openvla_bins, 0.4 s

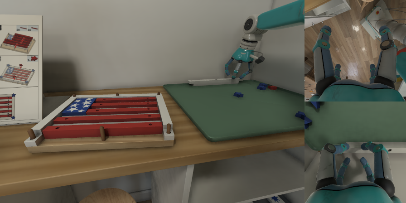R 400 -129 664, -3 79 61, -81 -38 45, 42, tips 0 -28 122, 27 0 123, 0 28 123, -28 0 123. L -353 16 -41, 0 91 41, 79 -25 56, 126, tips 0 73 123, 73 0 123, 0 -73 123, -73 0 123. Base. Head -38 24. Camera 201, 0 -91 -41

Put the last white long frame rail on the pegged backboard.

129 140 134 128 128 128 85 128 128 128 128 128 128 128 128 128 128 128 128 128 128 128 128 128 128 255 128 128 128 128 128 128 128 128 128 128 128 128 128 128 128 128 128
